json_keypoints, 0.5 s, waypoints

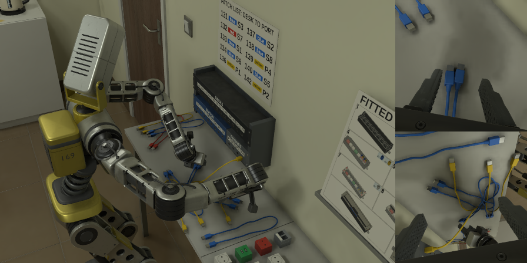R 413 -387 185, 1 53 -85, -100 2 0, 100. L 455 -14 53, 51 44 -74, 65 -76 0, 52. Base. Camera -209 -1341 1245, 37 73 -57, 89 -45 0
{"right": {"points": [411.8, -450.8, 286.7, 472.7, -388.4, 184.8, 352.8, -386.1, 185.1]}, "left": {"points": [394.4, -66.8, 142.2, 478.7, -41.3, 53.1, 431.5, 13.2, 53.2]}, "base": [0.0, 0.0, 0.000]}

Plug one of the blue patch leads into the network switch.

{"right": {"points": [411.9, -450.5, 286.9, 472.8, -388.1, 184.9, 352.9, -386.0, 185.1]}, "left": {"points": [372.7, -89.5, 121.5, 447.5, -41.5, 39.6, 427.9, -19.7, 39.7]}}
